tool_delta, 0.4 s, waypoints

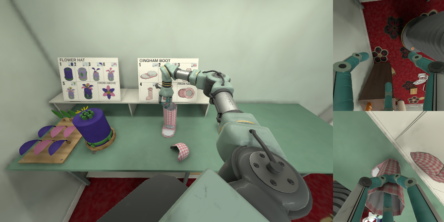R -5 469 608, -5 100 -5, 95 6 29, 0, tips 0 -5 145, 4 4 144, -9 2 146. L -481 340 -68, 0 100 0, 91 0 42, 100, tips 0 58 147, 50 -29 147, -50 -29 146. Base. Head -40 40. Camera 631, 0 65 76, 100 0 0

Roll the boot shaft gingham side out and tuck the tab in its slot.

R509505506504493500521t500518488i478485481m528487479 L500500500500500500499t500500500i500500500m500500501 B500500501
